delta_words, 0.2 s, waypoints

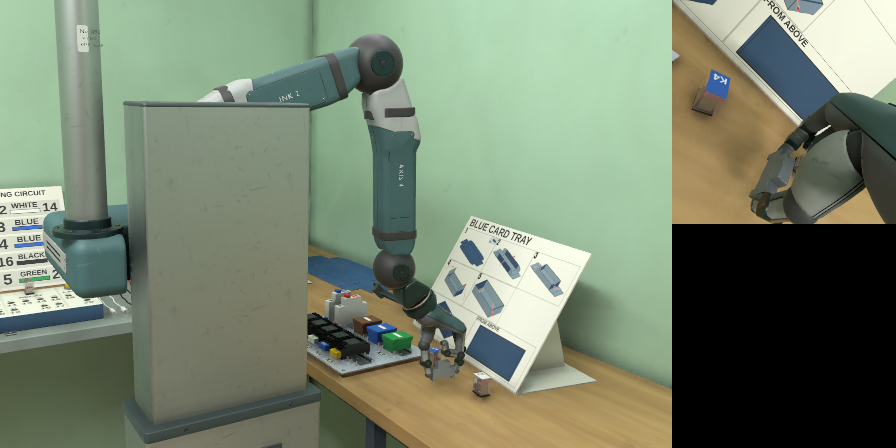R 214 512 1233, 2 100 -5, 94 0 35, 27, tips 15 17 124, 15 74 125, 6 44 67. Base. Camera 556, 0 19 98, 100 -2 0

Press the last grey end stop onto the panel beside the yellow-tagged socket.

R left 43 up 13 away 18 ccw 4 close 15t502522496i502479495m500500498 B500500500
